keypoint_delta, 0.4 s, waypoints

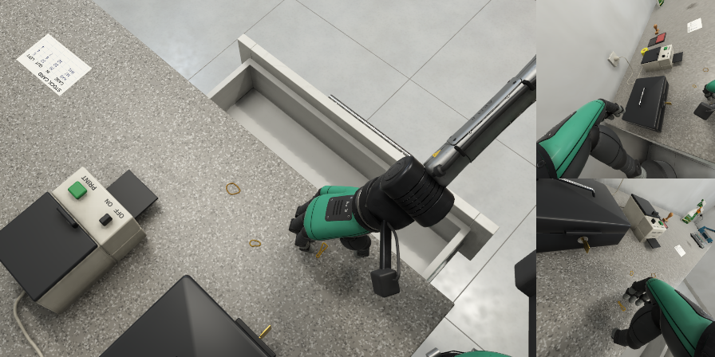R 46 781 257, 12 99 -3, -96 13 24, 56, tips 15 13 125, 21 84 126, 4 85 125, -12 87 122, -28 89 109. L 71 546 16, 0 100 0, 100 0 1, 96, tips 15 12 123, 21 -106 124, 4 -106 125, -13 -107 122, -28 -104 102. Camera 1721, -6 90 43, 100 6 0

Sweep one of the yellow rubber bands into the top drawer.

R500510500504500497491501500t500494500i500502500m500501500r500500500l500500500 L501499500
